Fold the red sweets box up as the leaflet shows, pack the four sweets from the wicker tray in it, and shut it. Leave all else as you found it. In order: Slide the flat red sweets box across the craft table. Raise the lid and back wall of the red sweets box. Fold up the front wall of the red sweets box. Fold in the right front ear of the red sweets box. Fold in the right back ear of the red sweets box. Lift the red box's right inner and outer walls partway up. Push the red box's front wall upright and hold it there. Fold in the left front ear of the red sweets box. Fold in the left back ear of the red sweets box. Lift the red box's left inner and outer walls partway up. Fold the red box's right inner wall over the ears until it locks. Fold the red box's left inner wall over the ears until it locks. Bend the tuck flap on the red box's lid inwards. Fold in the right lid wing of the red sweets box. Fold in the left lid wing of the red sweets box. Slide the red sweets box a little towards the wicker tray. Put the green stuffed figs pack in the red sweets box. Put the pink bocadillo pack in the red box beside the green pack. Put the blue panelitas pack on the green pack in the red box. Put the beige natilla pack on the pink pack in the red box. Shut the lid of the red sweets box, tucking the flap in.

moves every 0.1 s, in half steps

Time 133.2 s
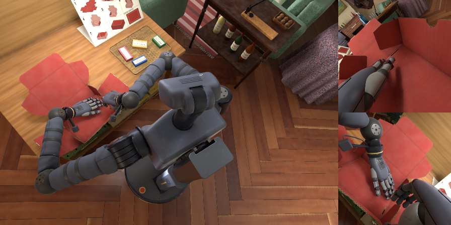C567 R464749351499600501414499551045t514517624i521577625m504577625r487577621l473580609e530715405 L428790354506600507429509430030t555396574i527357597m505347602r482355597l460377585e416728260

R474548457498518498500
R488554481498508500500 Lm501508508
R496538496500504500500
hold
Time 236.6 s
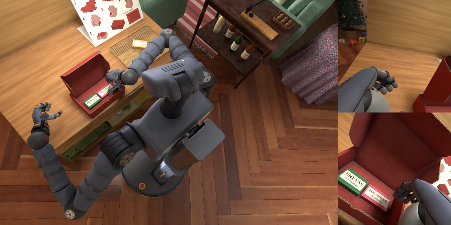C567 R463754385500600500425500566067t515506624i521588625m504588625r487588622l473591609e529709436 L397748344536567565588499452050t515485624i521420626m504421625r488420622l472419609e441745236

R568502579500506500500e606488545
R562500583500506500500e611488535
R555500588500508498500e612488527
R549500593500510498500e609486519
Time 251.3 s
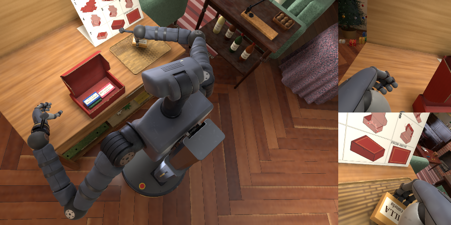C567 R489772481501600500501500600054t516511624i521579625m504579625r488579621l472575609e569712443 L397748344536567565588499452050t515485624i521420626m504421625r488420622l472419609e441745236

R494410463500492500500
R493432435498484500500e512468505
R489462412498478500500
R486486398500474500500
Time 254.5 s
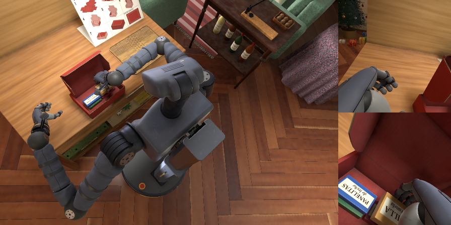C567 R446765388500600500424500565053t515510624i521579625m504579625r488579621l472575609e523718430 L397748344536567565588499452050t515485624i521420626m504421625r488420622l472419609e441745236

R500540500
R502528500e502508498
R500512500
R500502500t498513499i500494500
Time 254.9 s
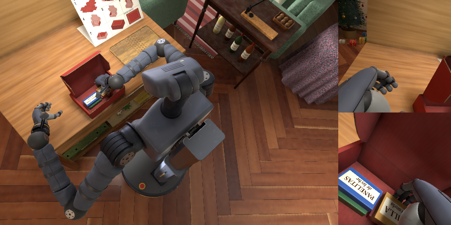C567 R446774389500600500423500564053t515510624i521579625m504579625r488579621l472575609e524721429 L397748344536567565588499452050t515485624i521420626m504421625r488420622l472419609e441745236

hold
hold
R500496500t500507500i500497500m500498500r500499500
R500494500t501500500i500500499m500499500r500499500
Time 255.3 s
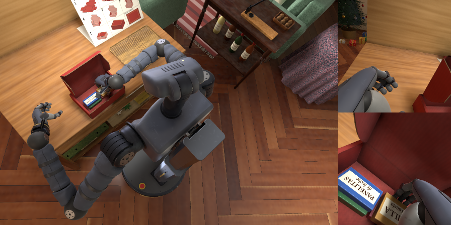C567 R446774388500600500424500564054t514510624i521579625m504579625r488579621l472575609e524721429 L397748344536567565588499452050t515485624i521420626m504421625r488420622l472419609e441745236

R500488500t501499500i500502500m500502500r500501500l500502500
R500480500t501498500i500503500m500503500r500503500l500503500
R500454500t500497500i500504500m500504500r500505500l500505500
R500426500t500494500i500507500m500507500r500508500l500511500
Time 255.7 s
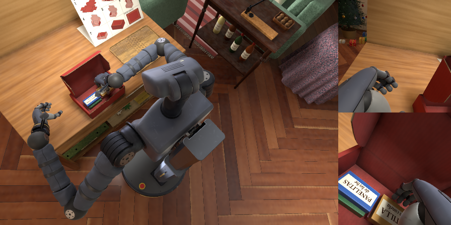C567 R446768388500600500424500564059t515508624i521582625m504582625r487582622l472578609e523718430 L397748344536567565588499452050t515485624i521420626m504421625r488420622l472419609e441745236

R502412496502498502500t500497500l500512500e491454509
R503408490504496504500t500499500e489452507
R502406478507494511500t500501500e484454500
R501404466510492517500r500501500e477450494
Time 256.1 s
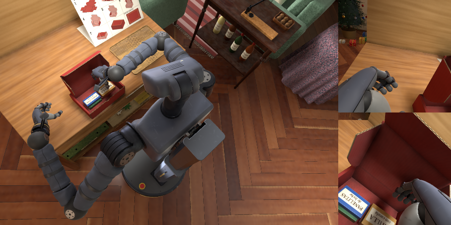C567 R446749386496600503422495562068t515505624i521588625m504588625r487588622l472590609e521709431 L397748344536567565588499452050t515485624i521420626m504421625r488420622l472419609e441745236

R504402458514490520500
R504402456516490522500e473442489
R505402454516488522500e475412485 Le500502500
R502402458516488522500e482384482
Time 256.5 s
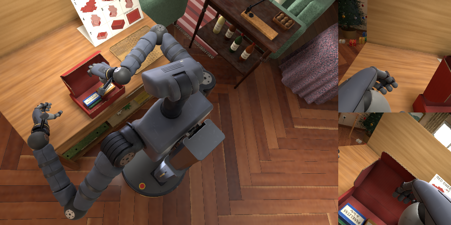C567 R446730379481598512420478556068t515505624i521588625m504588625r487589622l472590609e515694429 L397748344536567565588499452050t515485624i521420626m504421625r488420622l472419609e441745236

R493404471516490522500e491398485
R479408488514492522500e499430488
R456424518510494517500
R437442546509496515500
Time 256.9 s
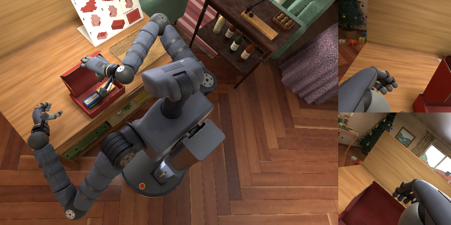C567 R441708375464591521422458546068t515505624i521588625m504588625r487589622l472590609e515678426 L398748344536567565588499452050t515485624i521420626m504421625r488420622l472419609e441745236

R429456563507498513500
R433464562505500511500e515498512
R458480540503500506500e508496505
R484494515
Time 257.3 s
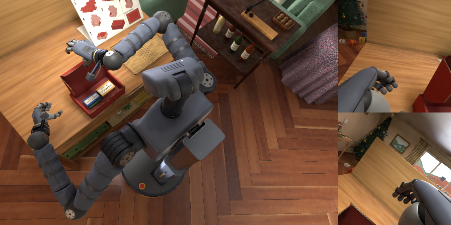C567 R428700387458587525424451544068t515505624i521588625m504588625r487589622l472590609e517676428 L397748344536567565588499452050t515485624i521420626m504421625r488420622l472419609e441745236

hold
hold
hold
hold
R478504520t500509500i500491500m500492500r500492500l500492500 L489510507503518514500t500509500i500492499m500492500r500492500l500491500
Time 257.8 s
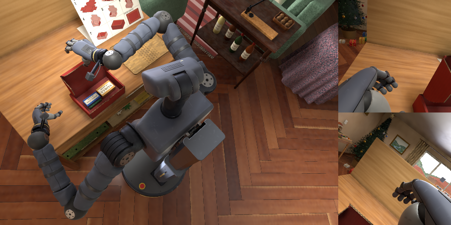C567 R428700387457587525425451543068t515505624i521588625m504588625r487589622l472590609e517677428 L397748344536567565588499452050t515485624i521420626m504421625r488420622l472419609e441745236

R460510538t500504500i499498500m500499500r500494500l500494500 L479518512503536526500t500517500i500484499m500483500r500483500l501487498
R462524536500502502500t501515499i499493500m500496499r500494500l500495500 L474524515503544530500t500516500i500484500m500484500r500484500l501489497
R478536522t500504500i500495500m500495500r500495500l500497500 L474524515503544530500l500493497
R493540505t500504500i500495500m500495500l500496500e498518502 L476522516505544533500
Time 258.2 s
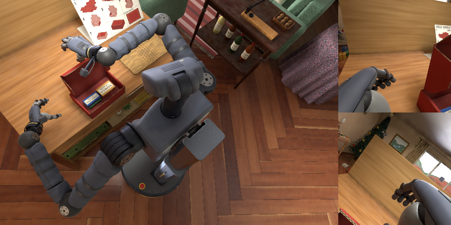C567 R421705393457587525425450544050t516517624i521580625m504582625r487581622l472583609e517681429 L393753347540573555568517429083t515502624i521403625m504404625r488403622l473406608e435743240

R507536493i500497500m500495500 L478522514505544533500l499496498
R520524482502500502500t500509499i500495500m500499500l500499500 L478524516505544531500
R529516475502500502500t501520496i500490498m500496499 L478524516505544531500
R533512471502500502500t500498500i500501500m500499500 L478524516503544532500
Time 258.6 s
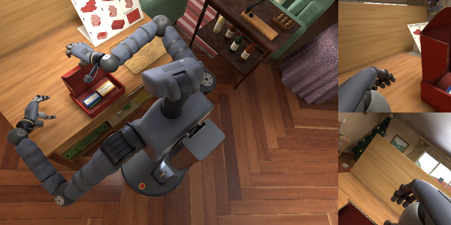C567 R424711390456586526426449543036t515525623i521573625m504578625r487578622l472580609e517684429 L388758349539580545535532412085t515503624i521403626m504403625r488403622l473406607e429745250

R535510471502498504500i500504500 L478522514503544532500
R539512470505492511500t499484503e511504509 L478522514505544533500
R543518472509484515500t499489501 L478524514505542533500
R543522472509482515500 L480524516503542530500
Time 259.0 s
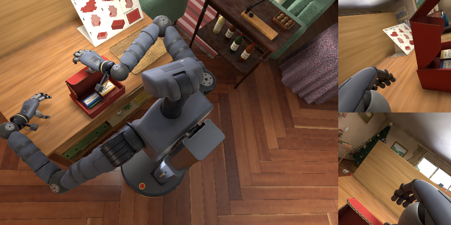C567 R431713385450582526427443539046t515517625i521577625m504577625r487578622l472580609e519685431 L383763352533587537502539408085t515503624i521403626m504403625r488403622l473406607e422745262

R541528474505484513500 L482524518503544532500
R539532474503488510500 L488526523503544532500
R537532474503490508500e506522505 L497532528503542530500
R535532473503490506500t499498500e505518507 L522536544504530522500
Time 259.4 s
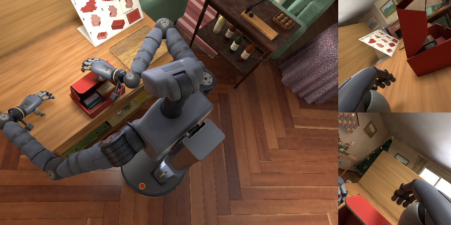C567 R440719378439576523430434528048t515514625i521577625m504577625r487578622l472580609e522691433 L380770357522593530459536416085t515503624i521403626m504403625r488403622l473406607e416743275

R535532473503490506500e502522504 L548538559503518514500
R530534477501494506500t500498500e496524498 L564524565
R522534482501498506500t500498500e492526497 L568508563500502502500
R518534484502500504500t500499500 L568502561
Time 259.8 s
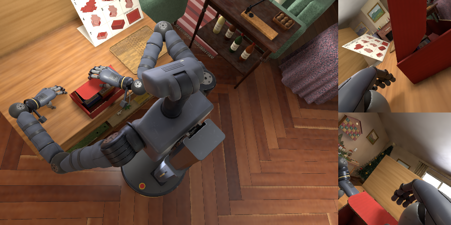C567 R446725373434572521431431523048t515515624i521577625m504577625r487578622l472580609e521696433 L390775368518594529450534420085t515503624i521403626m504403625r488403622l473406607e419748281

R518532484502500504500 L566500559
R516534485502500504500 L562498542
R513534487t501499500 L554498522
R509538491 L538500502
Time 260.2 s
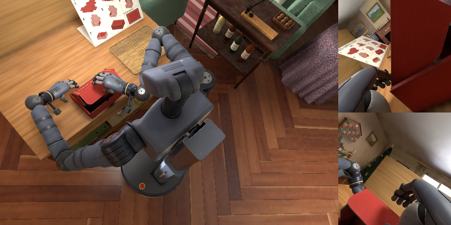C567 R449733370432570522434428522047t514516624i521577625m504577625r487578622l472580609e519703431 L405775379518594529450534420085t515503624i521403626m504403625r488403622l473406607e423752283

R507538493502500500500e502540496 L523500492
R502538496e510552497 L509500493
R498538502500500500500e518556498
R493536505t502499500e524552502 L502500498
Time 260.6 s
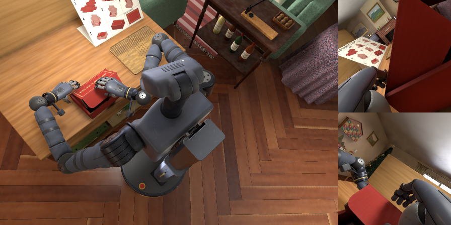C567 R451740369432570523434428522047t514516624i521577625m504577625r487578622l472580609e521713430 L408775378518594529450534420085t515503624i520403625m504403625r488403622l473406607e424753281

R491534509 Li502501500
R487530513
R482528514
R485528513498500496500t500504500i500499500m500499500
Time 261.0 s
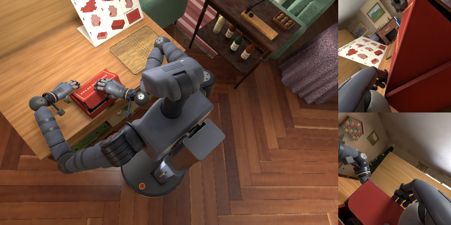C567 R448747371432570522434429522048t516514624i521578625m504577625r487578622l472580609e524718430 L408775378518594529451534420084t515503624i520404625m504403625r488403622l473406607e424753281

R489528509497500490500t500509500i500497500m500498500 Li503500500
R489528507494500483500i500496500r500494500l500495500
R489528505492500477500i500497500e498490502
R492524503493500471500t499504499e492484499 Li502499500
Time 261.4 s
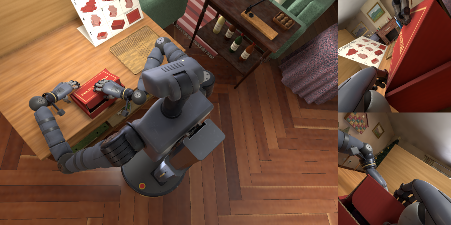C567 R447753371441578519426438525045t516517625i521578625m504576625r487574622l472576609e524718431 L408775378518594529451534420084t515503624i521404625m504403625r488403622l473406607e424753281

R494520501491500469500t499503499i500498500m500501500e490480499 Li502499500
R496518500489502467500t499502499
R498514498490500465500t498502500i500499500
R500512496490500465500t498504500i500500501
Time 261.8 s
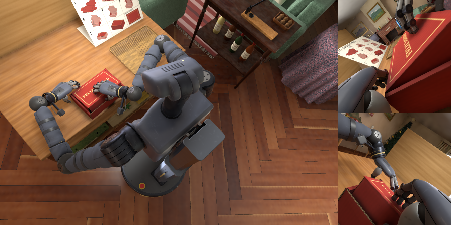C567 R448757370461591513414459529049t517513624i521577625m504577625r487572622l472575609e522714431 L408775378518594529451534420085t515503624i521403625m504403625r488403622l473406607e424753281

R501510494490500465500t498508499i500499500
R503508490490500465500t499508499i500497500m500498500
R505506490490500465500r500499500l500499500e482478494 Li502500500
R505508490489500467500t500503500l500498500e484482494
